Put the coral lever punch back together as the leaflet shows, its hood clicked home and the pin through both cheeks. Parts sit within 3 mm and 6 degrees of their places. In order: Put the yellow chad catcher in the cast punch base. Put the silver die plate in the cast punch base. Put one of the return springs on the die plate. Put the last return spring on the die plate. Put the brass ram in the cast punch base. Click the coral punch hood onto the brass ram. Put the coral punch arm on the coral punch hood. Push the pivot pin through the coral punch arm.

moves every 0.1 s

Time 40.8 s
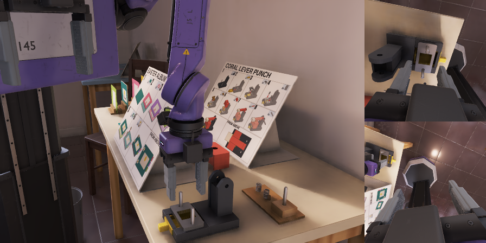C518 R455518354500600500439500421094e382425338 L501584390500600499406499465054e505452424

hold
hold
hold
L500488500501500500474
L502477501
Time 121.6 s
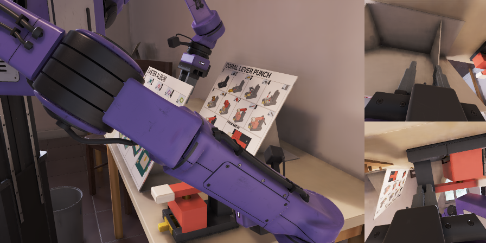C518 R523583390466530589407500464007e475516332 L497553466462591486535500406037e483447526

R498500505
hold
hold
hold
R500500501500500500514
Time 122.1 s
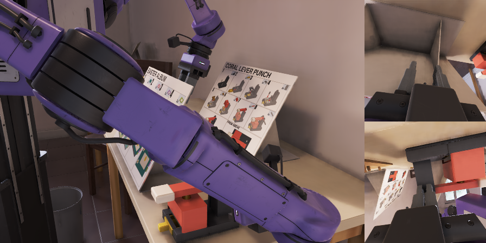C518 R522583391466530589407500464007e475515332 L497553466462591486535500406037e483447526

R500500501500500500509
hold
R500500501
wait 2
R502500496
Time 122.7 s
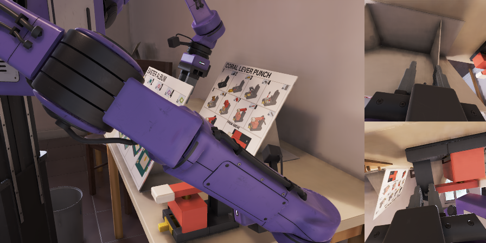C518 R522583391466530589407500464016e475516332 L497553466462591486535500406037e483447526

R505500487
R508500480
R508500478
R507500483
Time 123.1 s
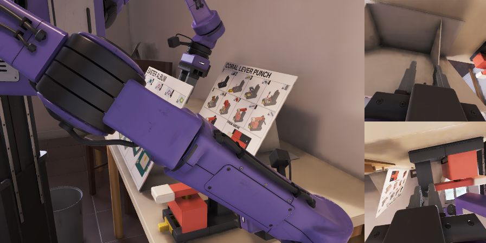C518 R524583385466530589407500464016e475517333 L497553466462591486535500406037e483447526

hold
hold
hold
hold
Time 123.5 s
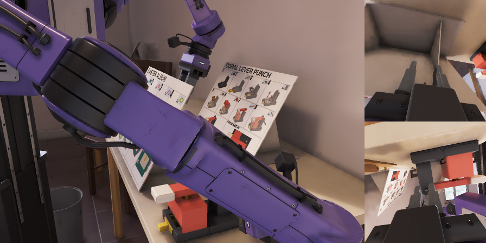C518 R525583383466530589407500464016e475518335 L497553467462591486535500406037e483447526

hold
R502493495500500500540
R504485490500500500540
R507474483500500500540
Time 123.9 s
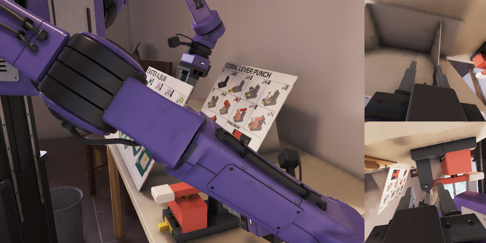C518 R526580381466530589407500464056e475517334 L497553466462591486535500406037e483447526

R508468479500500500512e497485485
R508467478
R507470480
R506476485
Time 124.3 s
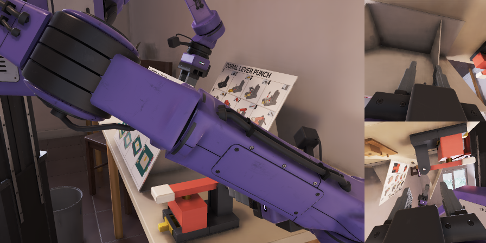C518 R529569374466530589406501465060e474511329 L497553466462591486535500406037e483447526

R504483490
R502491494
hold
R500499499
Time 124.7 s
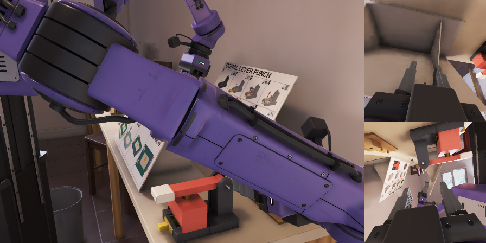C518 R530565371466530589407500464060e474509328 L497553466462591486535500406037e483447526

hold
hold
hold
hold
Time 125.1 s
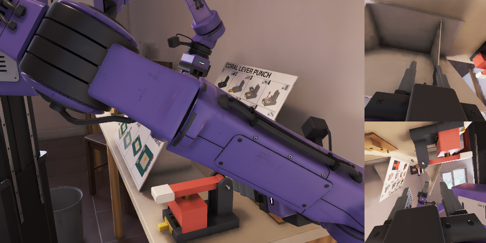C518 R530565371466530589407500464060e474509328 L497553466462591486535500406037e483447526

hold
hold
hold
hold
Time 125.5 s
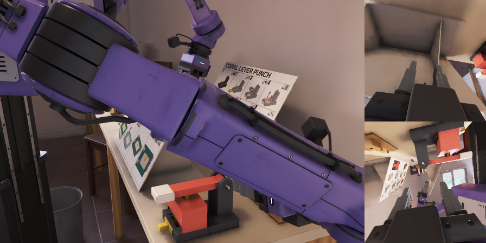C518 R530565371466530589407500464060e474509328 L497553466462591486535500406037e483447526

done
